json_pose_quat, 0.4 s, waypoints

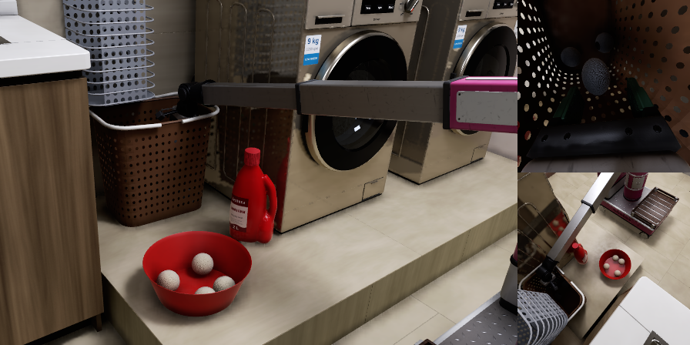R 101 -1351 280, 5 -31 -95, 12 -94 31, 69. Camera 1031 157 965, -60 -68 -42, -77 64 7
{"arm": {"position": [0.101, -1.351, 0.280], "rotation": [0.157, 0.986, 0.062, 0.017], "gripper": 0.069}}

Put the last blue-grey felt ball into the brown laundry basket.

{"arm": {"rotation": [0.157, 0.986, 0.061, 0.017], "gripper": 0.076}}
